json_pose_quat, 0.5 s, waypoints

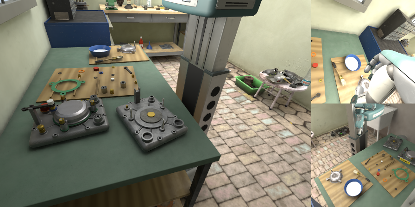R 233 -338 1187, -5 11 -99, 42 -90 -13, 23, tips 16 20 106, 17 74 107, 6 44 74. Base. Camera 558 629 1251, -41 -69 -59, -88 47 6
{"arm": {"position": [0.233, -0.338, 1.187], "rotation": [0.062, -0.975, -0.214, 0.014], "gripper": 0.023, "thumb": [0.016, 0.020, 0.106], "index": [0.017, 0.074, 0.107], "middle": [0.006, 0.044, 0.074]}, "base": [0.000, 0.000, 0.000]}

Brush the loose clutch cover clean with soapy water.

{"arm": {"position": [0.234, -0.347, 1.057], "rotation": [0.059, -0.978, -0.198, 0.004]}, "base": [0.000, 0.000, 0.001]}
